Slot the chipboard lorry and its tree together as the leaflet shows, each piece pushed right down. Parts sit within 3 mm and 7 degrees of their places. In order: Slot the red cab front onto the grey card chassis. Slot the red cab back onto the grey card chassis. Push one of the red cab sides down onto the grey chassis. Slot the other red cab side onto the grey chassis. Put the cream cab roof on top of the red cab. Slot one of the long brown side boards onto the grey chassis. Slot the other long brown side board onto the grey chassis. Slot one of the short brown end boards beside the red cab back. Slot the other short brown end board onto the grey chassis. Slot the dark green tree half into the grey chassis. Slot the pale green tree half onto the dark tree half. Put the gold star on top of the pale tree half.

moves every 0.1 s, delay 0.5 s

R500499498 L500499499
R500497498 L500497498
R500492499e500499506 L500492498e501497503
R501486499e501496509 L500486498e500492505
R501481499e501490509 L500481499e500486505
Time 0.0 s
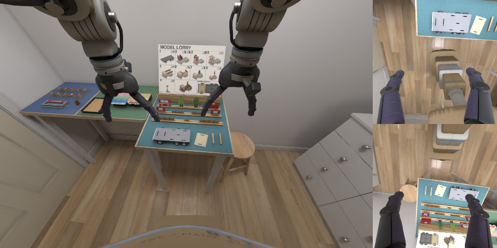C546 R534562323500600500400500499126t500426646i500574647e574485283 L461565319500600500600500501126t500575646i500426647e421486281 E500546

R501476498e499486506 L501476499e502482503
R500470498e496483504 L501470499e503479502
R500473498e496484504 L500473498e502481502
R500478498e497484504 L500478498e502483503
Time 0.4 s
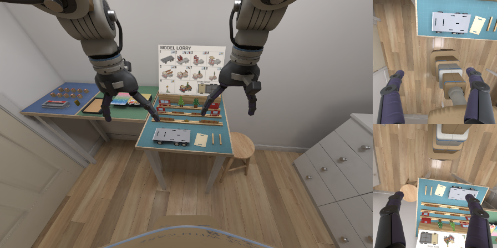C546 R534561323500600500400500499126t500426646i500574647e574487284 L461564319500600500600500501126t500575646i500426647e421487281 E500546

R500479499e498482503 L500478499e502482503
R500478499e498480502 L501478499e502481503
R500478498e498480501 L501478498e501481503
R500479498e498480501 L500478498e501482503
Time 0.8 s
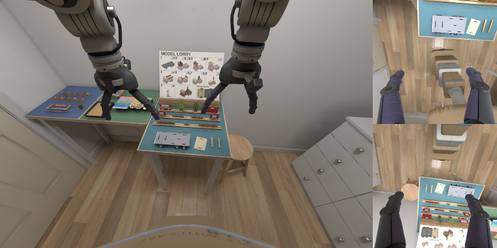C546 R534560324500600500400500499126t500426646i500574647e574489286 L461563320500600500600500501126t500575646i500426647e421488282 E500546

R501476498e498479500 L500476498e501481503
R501478498e498480501 L500478498e501482503
R500478498e498480501 L500478498e501482503
R500478499e498480501 L500478499e502482504
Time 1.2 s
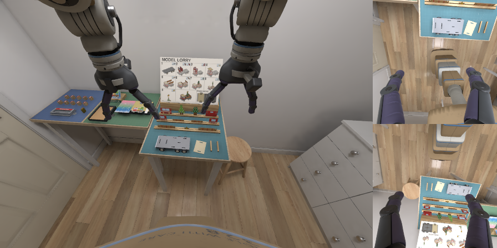C546 R534560324500600500400500499126t500426646i500574647e574490287 L461563320500600500600500501126t500575646i500426647e421489283 E500546

R500477499e498479501 L501477499e502482504
R501480498e499481502 L501480498e501484505
R501483498e500482503 L500483498e499486506
R500489498e500488503 L500489498e499491505
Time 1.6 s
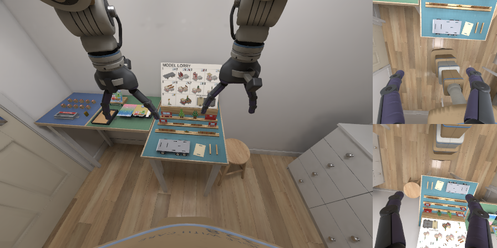C546 R534560324500600500400500499126t500426646i500574647e574489288 L461563320500600500600500501126t500575646i500426647e420489284 E500546

Le501498503
hold
hold
hold
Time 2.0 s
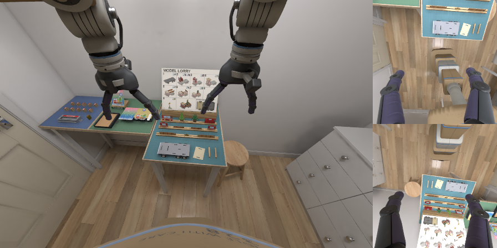C546 R534561324500600500400500499126t500426646i500574647e574491288 L461564320500600500600500501126t500575646i500426647e420492285 E500546

hold
B501500501
B503500508
B508501518
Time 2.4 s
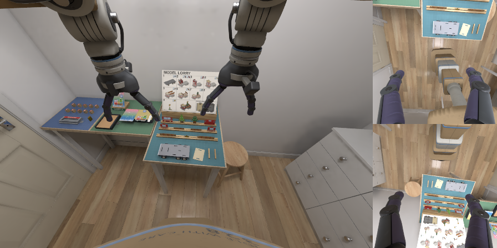C546 R534562324500600500400500499126t500426646i500574647e575490288 L461565320500600500600500501126t500575646i500426647e419492286 E500546

B513501530
B519502542
B523502552
B527503561
B530504568
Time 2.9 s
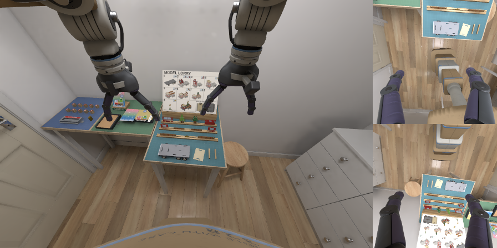C546 R534562324500600500400500499126t500426646i500574647e574490289 L461565320500600500600500501126t500575646i500426647e419492286 E500546

B533505575
B534505578
B535505580
B535505580
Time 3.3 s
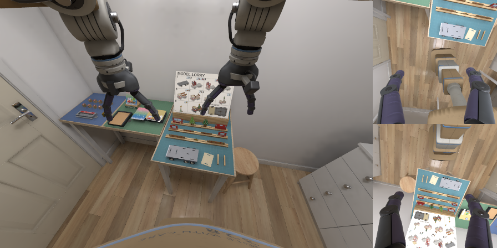C546 R534562325500600500400500499126t500426646i500574647e574490289 L461565321500600500600500501126t500575646i500426647e419492287 E500546

B534504578
B533504574
L500498497 B531504570
B528504563
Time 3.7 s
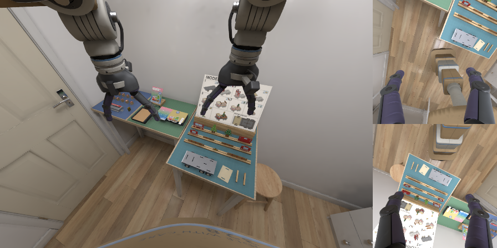C546 R534562324500600500400500499126t500426646i500574647e574490288 L461565320500600500600500501126t500575646i500426647e419492286 E500546

B524503555
B520502545
B514501533
B510501522
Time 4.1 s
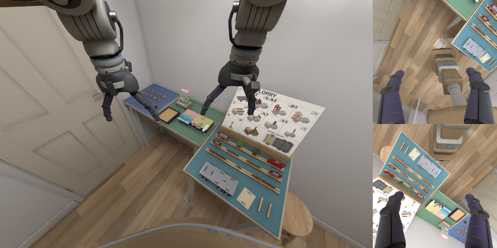C546 R534562324500600500400500499126t500426646i500574647e573490291 L461565320500600500600500501126t500575646i500426647e417492285 E500546

B505501511
hold
hold
hold
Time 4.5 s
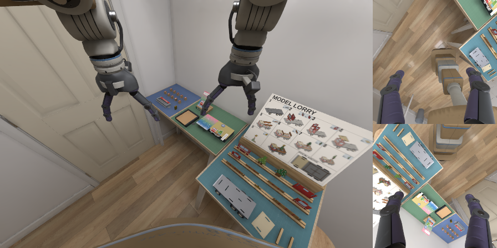C546 R534562324500600500400500499126t500426646i500574647e575490287 L461565320500600500600500501126t500575646i500426647e419492285 E500546

hold
hold
hold
hold
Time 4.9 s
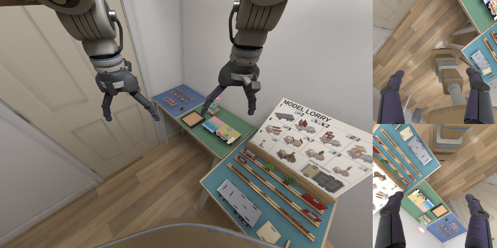C546 R534561324500600500400500499126t500426646i500574647e575490288 L461565320500600500600500501126t500575646i500426647e419492286 E500546

hold
E494500
E473501
E441503
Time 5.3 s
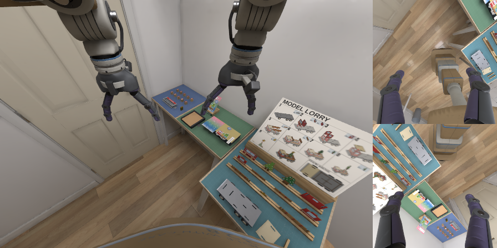C546 R534562324500600500400500499126t500426646i500574647e574490288 L461565320500600500600500501126t500575646i500426647e419492286 E500546

E409505
E391506
E392505
E413504
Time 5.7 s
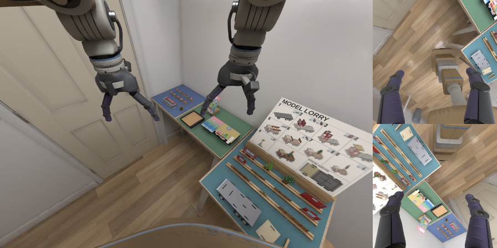C546 R531562325500600500400500496126t500426646i500574647e573490290 L459565319500600500600500504126t500575646i500426647e418492284 E498546

hold
hold
hold
hold
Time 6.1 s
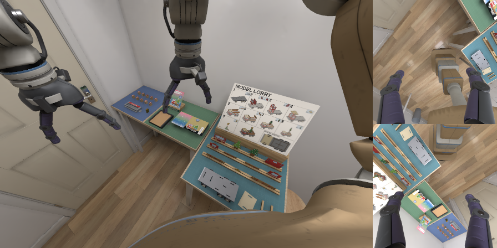C547 R497561329500600500407500462126t500426646i500574647e548490311 L431564299500600500593500538126t500575646i500426647e405491252 E478547

hold
hold
hold
R503503502500499500500t500508500i500492500
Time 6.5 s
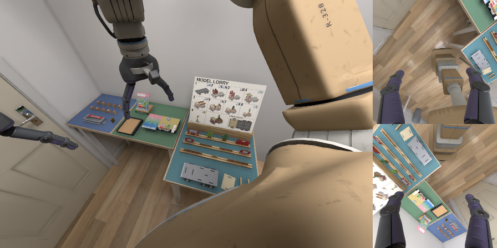C548 R474561325500600500419500441126t500426646i500574647e528490319 L417564280500600500581500559126t500575646i500426647e403491228 E464548

R506509505501498501500t500512500i500488500e504502505
R510517511502496501500t500511500i500489500e511502509
R514525517502494502500t500508499i500490499e515504512
R518534522502491502500t500506500i500489500e518511519
R521541526503490503500t500505500i500489500e520518524
R521542528503490503500t500506500i500488500e521525527
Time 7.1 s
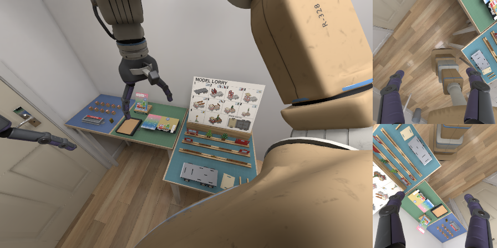C547 R474562326500600500420500440121t500431647i500569647e528490320 L417564280500600500581500559126t500575646i500426647e403491228 E464548

R522543529503489503500t500507500i500489500
R522543529503489504500t500508500i500489500
R522543529503489504500t500508500i500488500
R522543528503489503500t500508500i500488500
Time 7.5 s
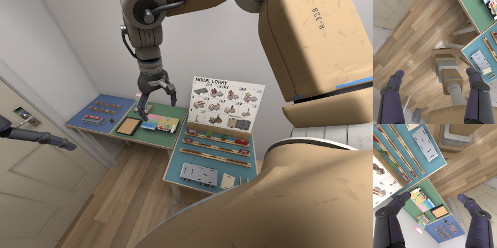C548 R480575334498600503427501432096t500442646i500554647e534492325 L417564280500600500581500559126t500575646i500426647e403491228 E464548

R522543529503490503500t500508500i500488500e520534517
R521543529503490504500t500508500i500488500e522538516
R521542528503490504500t500511500i500487500e520536512
R522543529503489504500t500512500i500487500e521537509
